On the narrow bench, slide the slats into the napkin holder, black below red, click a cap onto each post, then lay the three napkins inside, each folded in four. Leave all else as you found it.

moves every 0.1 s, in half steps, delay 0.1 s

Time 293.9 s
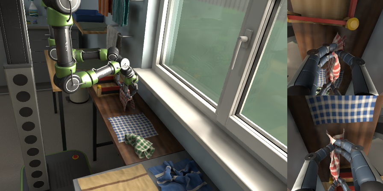C528 R497673569500600500409500458000t500493644i512504646m488505646e420621498 L480673608500600500591500542000t500506645i512497646m488496646e376621598

R529528508505500494500 L529528508506500495500
R506534498507500490500 L508532497513500490500
R481532484511500484500 L482530486519500488500
R460526477511500482500 L460528477523500488500
R450522473513500480500t500529481 L450522473525498486500
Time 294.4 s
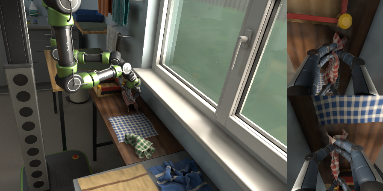C528 R500679569505600504409506458000t500493644i512504646m488505646e421621500 L483678608504600507591494542000t500506645i512497646m488496646e380621598

R446520471513500480500 L446522471525498486500
R445522474513500480500 L446522471524498485500
R447524473513500480500 L447524473522498486500
R448528474512500479500 L448526474521498482500
R448530474512500476500 L449528476520498480500
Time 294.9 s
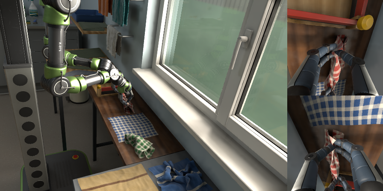C528 R490683564518598512411522460000t500493644i512504646m488505646e410620487 L474683603513597523589479541000t500506645i512497646m488496647e368621599

R448534474512500476500 L449532476519498478500
R448536474514500475500 L448534477516498478500
R449536476512498476500 L448536477516498478500
R449536476512498476500 L449534476515498476500
R453534478512498476500 L452534479516496478500
